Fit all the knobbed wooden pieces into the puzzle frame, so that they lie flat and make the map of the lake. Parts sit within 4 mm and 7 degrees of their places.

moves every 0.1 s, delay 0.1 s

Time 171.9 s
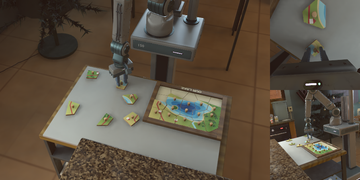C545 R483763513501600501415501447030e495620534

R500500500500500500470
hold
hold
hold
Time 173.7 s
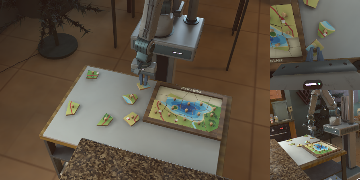C545 R515751498500600501409500542011e534613531

R541510480500536500500
R531514485500528500500
R517512491500517500500
R507509496
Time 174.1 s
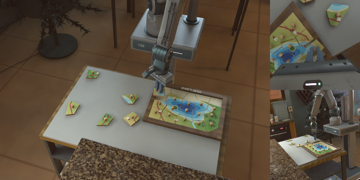C545 R531756491500600501439499579011e547619526

R501505500
hold
R500501500500500500500
hold
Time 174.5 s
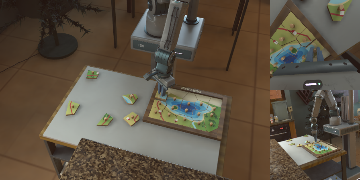C545 R532758490500600501442499581011e547620525

hold
hold
hold
R500501500500501499500
R500502500
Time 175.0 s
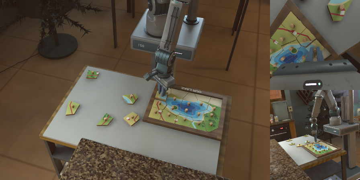C545 R532758490500600501442499581011e547620525

R500503500
R500505500
R500506500
R499506500
